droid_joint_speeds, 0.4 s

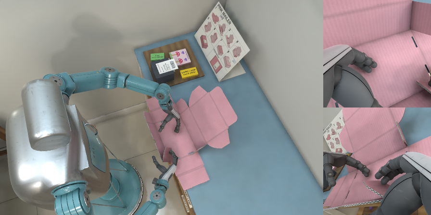R joints 6 35 -31 98 102 -27 15, 406 -81 60, -9 98 -20, 98 4 -20, 78, tips 15 0 125, 21 94 125, 4 93 125. L joints 53 22 -58 73 73 -70 57, 481 36 58, -54 -60 -60, -76 4 64, 96, tips 15 12 123, 21 -105 124, 4 -106 125. Torso joints 390. Base. Camera 329 -442 1354, 11 43 -90, 94 -33 -4

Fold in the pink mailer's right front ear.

[0.04, 0.07, 0.19, -0.11, 0.21, -0.22, -0.13, 0.18, 0.000, 0.000, 0.000, 0.000, -0.001, 0.002, 0.000, 0.000, 0.000, 0.00, 0.00, 0.00, 0.00, 0.00, 0.00, 0.00, 0.00, 0.000, 0.000, 0.000, 0.000, 0.000, 0.000, 0.000, 0.000, 0.000, 0.000, 0.000, 0.000, 0.000]
